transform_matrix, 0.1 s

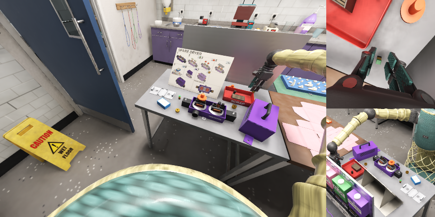R 955 -557 856, -1 0 -100, 100 -2 -1, 34. Base. Camera 129 13 1362, 68 13 -73, 18 -98 0
matrix: 0.019 1.000 -0.010 0.955 1.000 -0.019 0.001 -0.557 0.001 -0.010 -1.000 0.856; gripper: 0.034
base: 0.000 0.000 0.000

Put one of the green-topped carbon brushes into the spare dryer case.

matrix: -0.038 0.999 -0.010 0.953 0.999 0.038 0.001 -0.558 0.002 -0.010 -1.000 0.840
